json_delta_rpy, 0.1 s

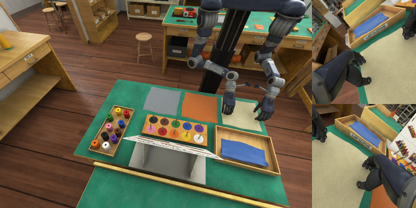R 372 60 29, 3 12 -99, 100 -1 3, 52, tips 15 13 124, 21 80 125, 4 80 125, -13 81 121, -28 83 109. L 376 245 29, 3 -12 -99, -100 0 -3, 52, tips 15 -13 125, 21 -80 126, 4 -81 125, -13 -81 122, -28 -83 109. Base. Camera 1085 -312 836, -62 -13 -77, -21 98 0

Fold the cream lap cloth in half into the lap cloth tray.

{"right": {"position": {"x": 0.3, "y": -0.1, "z": -2.5}}, "left": {"position": {"x": 0.3, "y": -0.1, "z": -2.7}, "grip": 0.55}}
